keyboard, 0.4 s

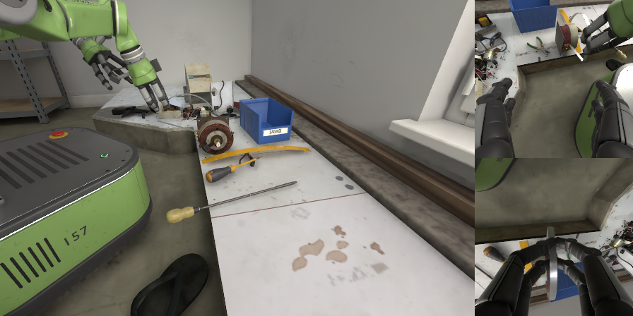R -248 192 700, 23 94 27, -28 -20 94, 0, tips 19 -2 145, 18 7 145, -18 4 144, -18 -3 144. L -409 130 817, 65 76 -6, -4 -5 -100, 126, tips 18 74 147, 18 -74 147, -18 -74 147, -18 74 147. Camera 374, 0 48 87, 100 1 0

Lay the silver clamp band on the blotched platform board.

R> d15 r63 w3 index 0 -1 1 middle 0 1 1 ring 0 1 0
